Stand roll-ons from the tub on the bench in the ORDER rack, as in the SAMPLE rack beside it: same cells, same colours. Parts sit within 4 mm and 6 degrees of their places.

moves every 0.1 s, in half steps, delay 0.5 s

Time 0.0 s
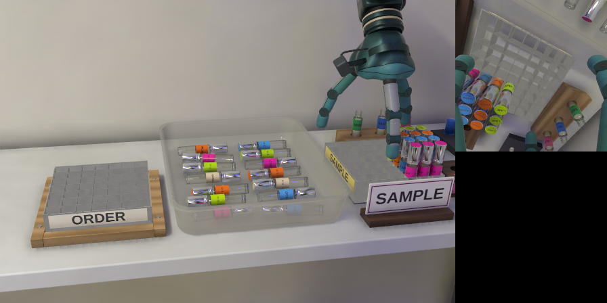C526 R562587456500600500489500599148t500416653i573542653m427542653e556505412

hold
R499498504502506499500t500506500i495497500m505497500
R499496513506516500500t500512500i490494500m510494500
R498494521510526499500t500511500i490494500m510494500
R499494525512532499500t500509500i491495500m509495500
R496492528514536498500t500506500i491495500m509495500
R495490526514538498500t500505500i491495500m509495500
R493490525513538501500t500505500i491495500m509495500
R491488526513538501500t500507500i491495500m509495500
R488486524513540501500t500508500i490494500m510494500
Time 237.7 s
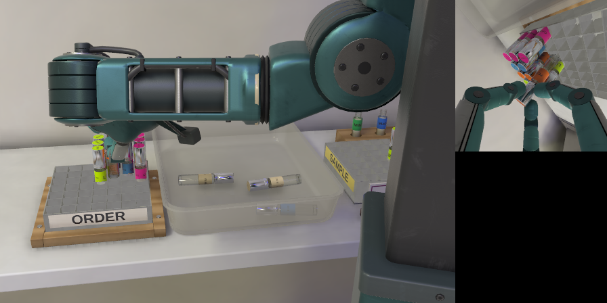C526 R461579428467564569424526440016t500483652i511507650m484509652e531535375

hold
hold
R500502500
R500504500
R499506498
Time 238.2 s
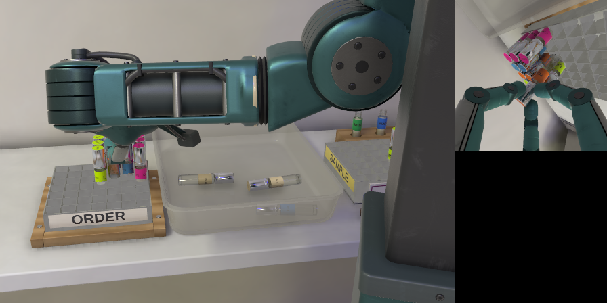C526 R461579428467564570424527441016t500483652i511507650m484509652e531535375

hold
hold
R500500500
hold
hold
R502510499
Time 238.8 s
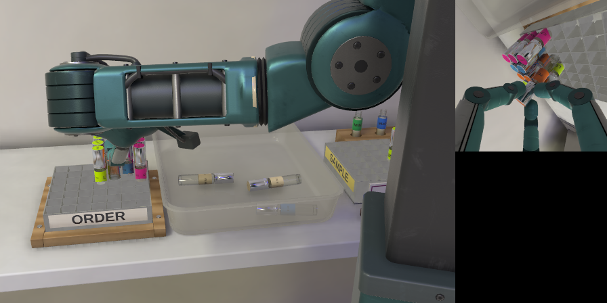C526 R461580428467564570424527441016t500483652i511507650m484509652e531534375

R502518499
R500522500
R500518500t500502499m502498499
R500512500t500501500m501499500
Rt500499500m499500500
Rt500499500i501501500m499501500
Rt500498500i502501500m498501500
Rt500497500i503502500m498501500
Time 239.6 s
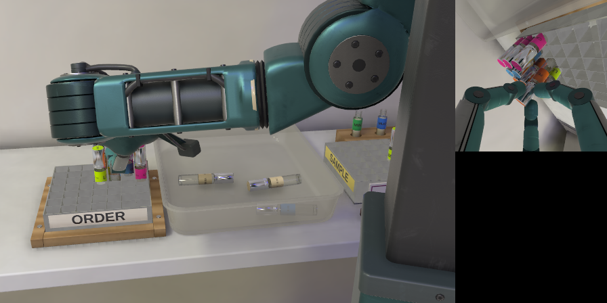C526 R461583428467564570424527441016t500483652i511507650m484509652e530534375

Rt500495500i506504501m496502500
Rt500495500i507504501
Ri506503501
Ri504502501
hold
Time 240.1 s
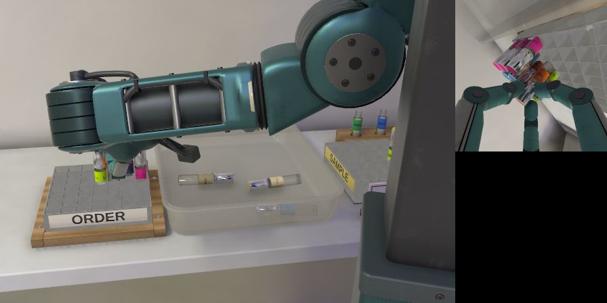C526 R461584428467564570424526441019t500481652i512507650m483510653e530534375

hold
hold
hold
hold
R503494495
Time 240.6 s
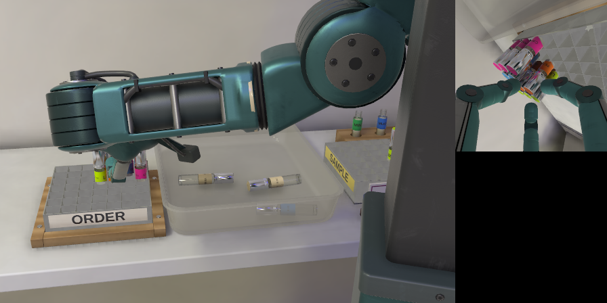C526 R461584428467564570424527441031t500476652i520512652m479512653e530534375

R505488488
R508480483497496497500
R512476484493494491500
R520482490487488483500
R527492499481484478500t500502500i499499500m503498499
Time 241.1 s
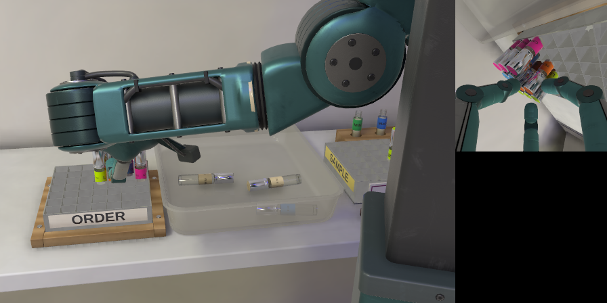C526 R461584427467564570424527441032t500476652i521512652m479512653e530534375

R534498503478482475500t500502499i498499499m504498498
R540500503478482475500t500509496i489494495m512493494
R544504502480482473500t500501500i500500501m500500501
R548504501480480474500t500505498i493496497m507496497
R551506502478480475500t500497503i503502503m496502503
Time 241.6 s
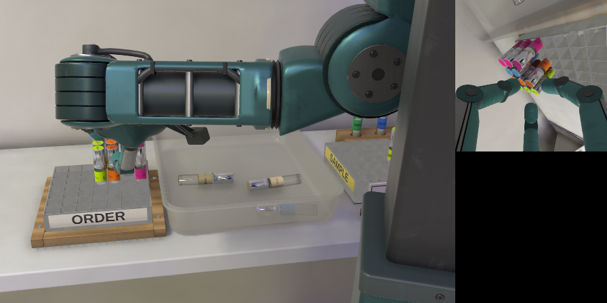C526 R464580424469571563430528434032t500476652i521512652m479512653e535536374

R553508504478480473500t500501500i497498499m503498499
R552510502480482473500t500508497i489494495m510494495
R554512501480482474500t500499501i503502502m496502502
R556514501478482475500i506504503m493504503
R554512501478480473500
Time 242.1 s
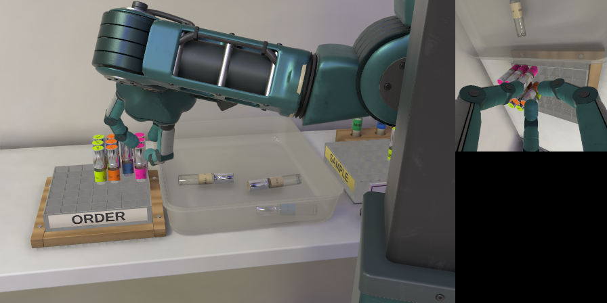C526 R475581424477587544449528419017t500482650i514508650m487508650e544539376

R554514501478480473500
R554514501480482473500
R554516501480482474500
R552516502478480475500
R551516502478480473500
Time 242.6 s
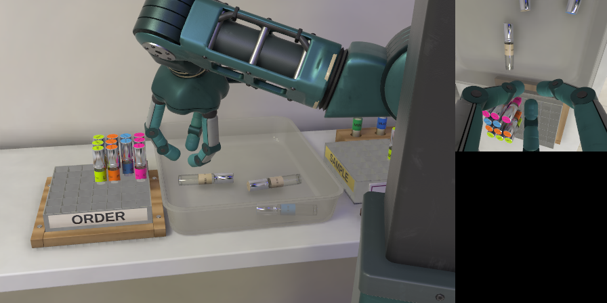C526 R489584424493597523469520407021t500480652i516509652m484509652e551541377

R549516503478482473500
R546516501480482474500
R544516502480482474500
R540516501478480473500
R534514501478482473500
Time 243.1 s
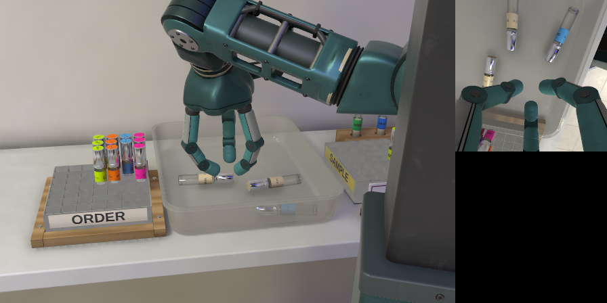C526 R504588424513599505489506401025t500479653i518510652m482510652e555541378

R527512501481482476500
R521512500483484478500
R513510501484486482500
R506506500487490485500
R502502501493494491500
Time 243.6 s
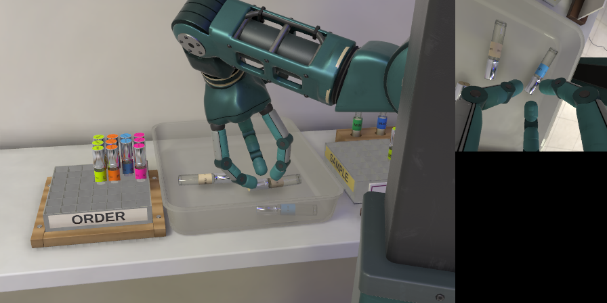C526 R516592423539592489507486401025t500479653i518510652m482510652e553541381

hold
hold
hold
R499510490500498500500
R496520480
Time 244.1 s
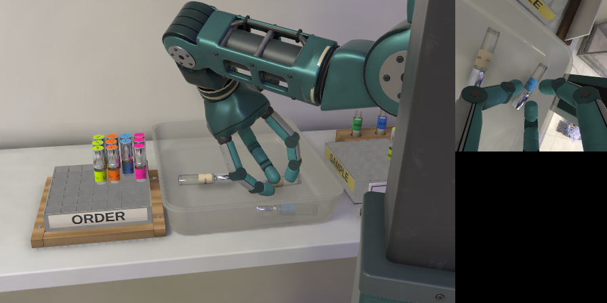C526 R520594423553583484514472405025t500479653i518510652m482510652e549540383

R493526481
R487528489
R484526496
R485522498
R487516499
R494512500
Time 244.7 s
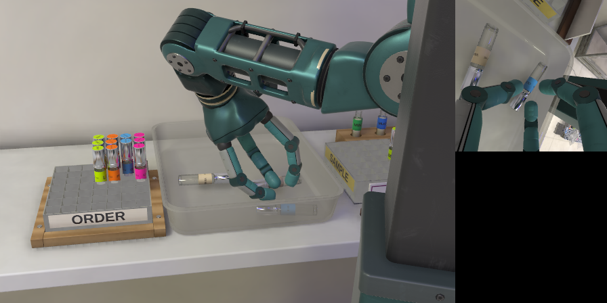C526 R520597421554583484515472405025t500479653i518510652m482510652e549540383

R498508501
hold
hold
Rt500503501i496498500m503498501
hold
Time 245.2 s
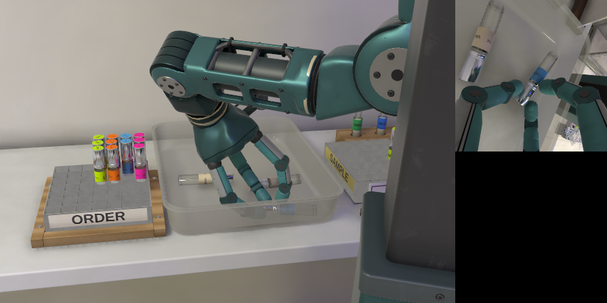C526 R516602420554583484515472405024t500480652i518510652m482510652e546539384

Rt500498501i496498500m499501501
Rt500501499i498499499m502499499
Rt500505498i494496497m507496497
Rt500506498i493496497m508496497
R502498499i493496497
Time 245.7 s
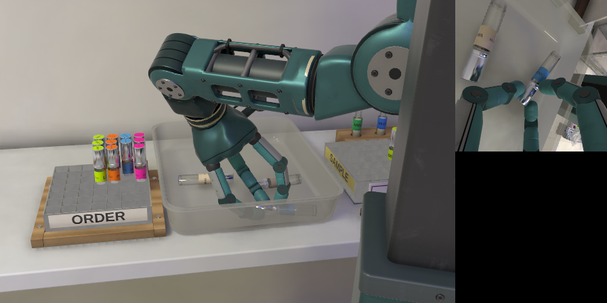C526 R516602420554583485515473405020t500483652i516509652m484509652e546539384

R501486498
R502472499m507496496
R500462500t500507497m509495495
R502458499t500505498m506496497
R502460499t500506497m507496496
R500470500t500507497i498499499m508495496
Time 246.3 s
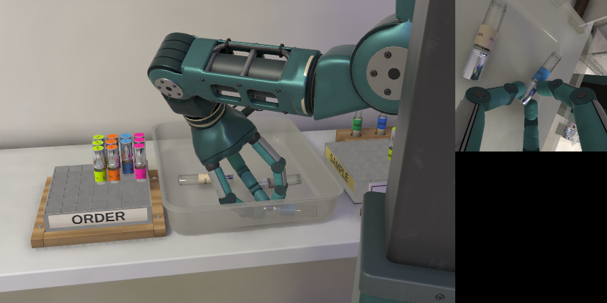C526 R516601420554583484515472405016t500483652i513507651m485509653e546539384

R500486500t500504498i501501501m504497498
Rt500505498i501500500m506496497
Rt500506497i499499499m507495496
Rt500505498m506496497
R500484500501500502500t500504498i501500500m504497498
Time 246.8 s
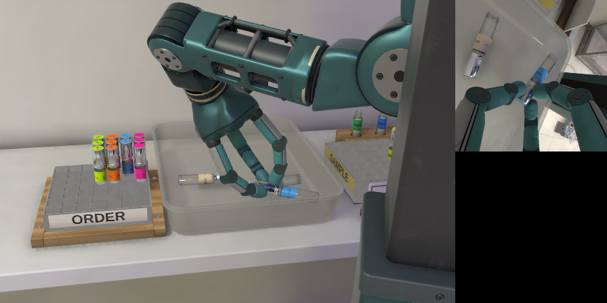C526 R516592420554583484515472405013t500483652i510506650m485509652e547540383

R498454501503502503500t500505498i499500500m506496497
R490428503509508510500t500506497m507495496
R480416504515514516500t500504498i501500500m504496498
R468420505519518522500t500505498i499500500m506496498
R457434508520520526500t500506497i498499499m507495497
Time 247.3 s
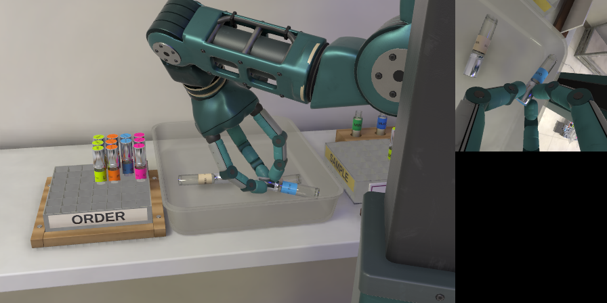C526 R516591420553583484515472405014t500483652i509505649m485509652e547540383

R447448511520522526500t500507497i497498499m508494496
R441458511522522525500t500508496i496498498m510493495
R441466511522522525500t500507497i498499499m508494496
R440472509522520525500i500500499m507494496
R440476507522520525500i501500500m507494496
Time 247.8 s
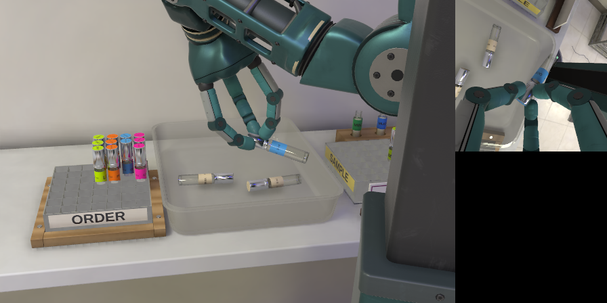C526 R510572421538592490507487401013t500483652i509505650m485509652e545539383

R441480506522522527500m507494496
R445484503522522527500m507494496
R446484501522522527500m507494496
R450486500522520527500m507494496
R455490496522520527500m507494496
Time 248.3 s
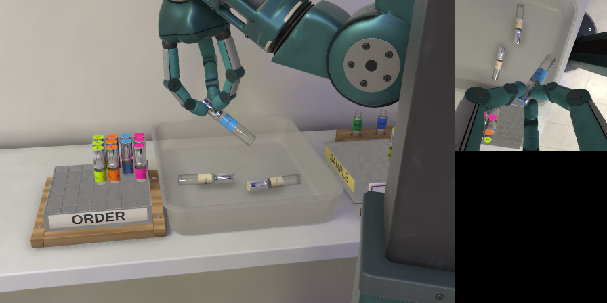C526 R495564424518598502491504401012t500484652i508505649m485509652e540537384

R461492494522522525500m507494496
R464492491522522525500m507494496
R467494493522520527500m507494496
R471498492522520527500m507493496
R475500493522522527500m507493496
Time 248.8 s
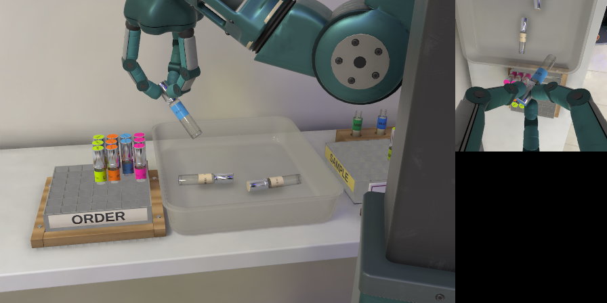C526 R480560425495597522467520408012t500484652i508505649m485509652e535536381

R477504492522522527500m507493496
R480508495520520527500i501500501m507493496
R484512501520520526500m507493496
R486518510519520524500m507493496
R487522518519518522500m507493496
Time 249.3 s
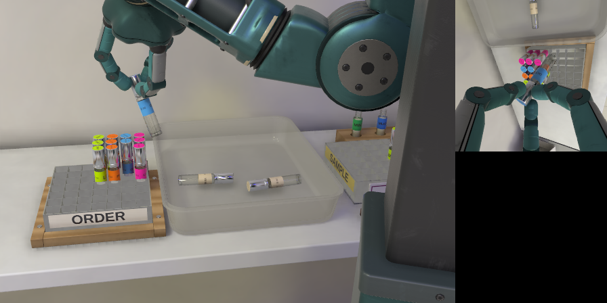C526 R471559424480588544445527421012t500484652i508505649m485509652e535536377

R489524520516514518500i500499500m507493496
R493520519510510514500m507493496
R498514513504506507500m507493496
Rm507493496
Rm507493496
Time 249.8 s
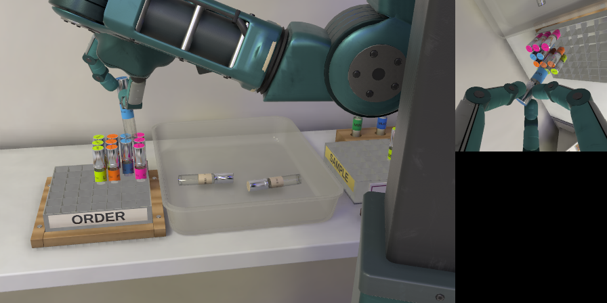C526 R467562426471573562427526437013t500484652i509505650m485509652e535536375

R500500500500500500500m507493496
Rm507493496
Rm507493496
R499500498t500506497i501500500m506494496
R501506496m506494496
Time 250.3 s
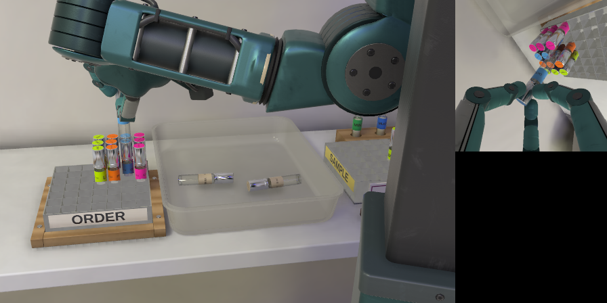C526 R466565429470568567422524442013t500484652i509505650m485509652e535536375

R501514496i502500501m505494497
R501524498t500505498m505494497
R500532500m505495497
R500542500m505495497
R500542500t500504498m504496498
R500536500i501501500m503496498
R500524500m503496498
R500516500m503496498
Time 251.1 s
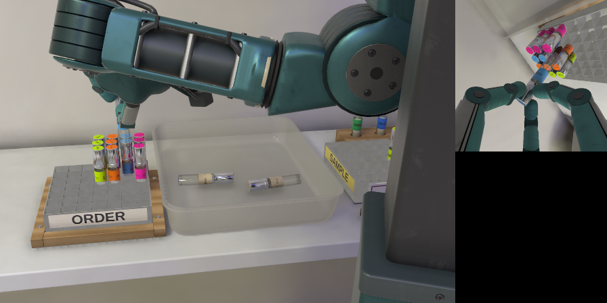C526 R466568428470568567422524442014t500484652i510506650m485509652e535536375

R500510500500500500500m504496498
Rt500503499m504496498
Rm504496498
Rm504496498
Rm504496498
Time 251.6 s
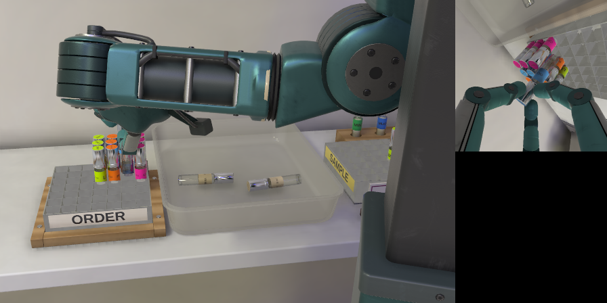C526 R466577428470568567422524442015t500484652i511506650m484509652e535536375

R502500499502500499500m504496498
R500502500506502500500m504496498
R500502500508504500500m504496498
R499502502508504500500m504496498
Rm504496498
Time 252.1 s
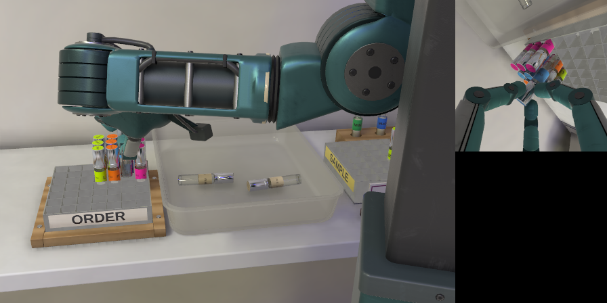C526 R465578428470568568422524442015t500483652i511507650m484509652e535536375

R500502500m504496498
Rm504496498
Rm504496498
Rm504496498
R501500502m504496498
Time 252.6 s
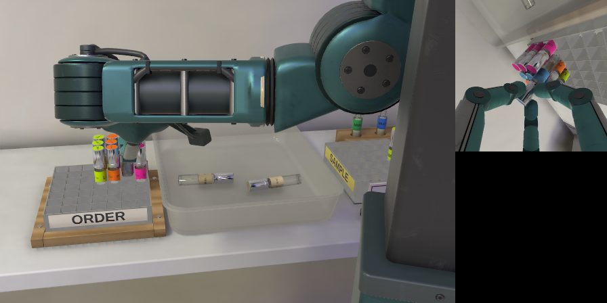C526 R466578429472564572421527445015t500483652i511507650m484509652e533535375

Rm504496498
Rm504496498
R501502502m504496498
Rm504496498
R500504500m504496498
Rm504496498
